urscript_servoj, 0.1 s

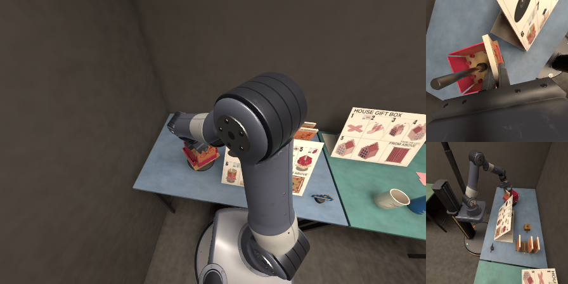R joints -50 32 92 -25 60 -70, 393 273 209, 26 -27 -93, -72 -69 -1, 10. Torso joints 555. Base. Head 10 53. Camera 14 167 772, 60 10 -80, 17 -99 0
servoj([-0.8790, 0.5658, 1.6108, -0.4441, 1.0484, -1.2134])
rq_move(233)
set_torso([0.555])
set_base([0.000, 0.000, 0.0000])
set_head([0.1670, 0.9223])

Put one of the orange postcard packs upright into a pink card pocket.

servoj([-0.8794, 0.5840, 1.6219, -0.4516, 1.0214, -1.1980])
rq_move(238)
